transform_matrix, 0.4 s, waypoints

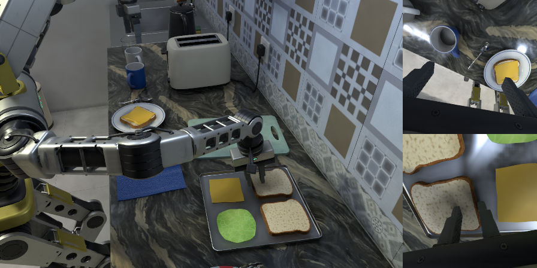R 592 -399 32, 17 -7 -98, -92 34 -19, 27. L 487 272 263, 0 0 -100, 0 -100 0, 110. Base. Camera 143 -919 718, 37 70 -61, 88 -48 -1
right matrix: -0.352 -0.920 0.175 0.592 -0.936 0.345 -0.068 -0.399 0.002 -0.188 -0.982 0.032; gripper: 0.027
left matrix: 1.000 0.000 0.001 0.487 0.000 -1.000 0.001 0.272 0.001 -0.001 -1.000 0.263; gripper: 0.110
base: 0.000 0.000 0.000

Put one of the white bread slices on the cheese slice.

right matrix: -0.341 -0.923 0.177 0.590 -0.940 0.335 -0.064 -0.400 -0.001 -0.188 -0.982 0.020
